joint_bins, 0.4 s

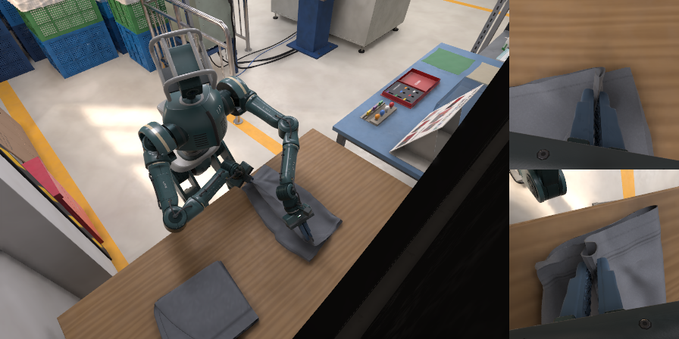R joints 67 28 -89 127 63 -64 -81, 288 49 853, 0 50 -86, 1 86 50, 9. L joints 84 4 -100 60 53 -55 52, 675 -14 875, 65 -8 -76, -28 -95 -14, 4. Torso joints 355. Base. Camera 937 -524 1945, -47 44 -76, 72 69 -5

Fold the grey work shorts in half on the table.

123 135 127 130 124 136 123 19 125 119 127 117 128 130 122 4 128 128 128 128
